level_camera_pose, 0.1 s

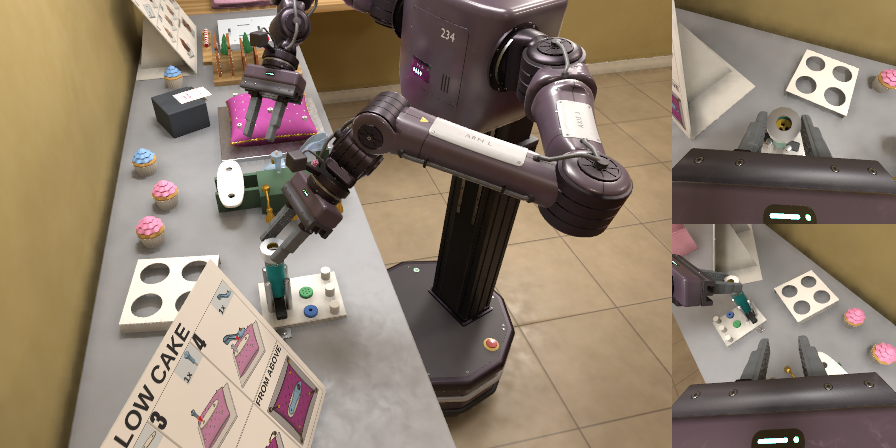R -148 509 832, -27 68 -68, -93 0 37, 36. L -107 586 606, -66 68 -31, -42 0 91, 41. Base. Camera 740, -1 66 75, 100 1 0
R463627458473568432407500537036 L473647401434568469458500591041 B500500500

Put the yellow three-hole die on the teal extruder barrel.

L473648401434568469458500591032
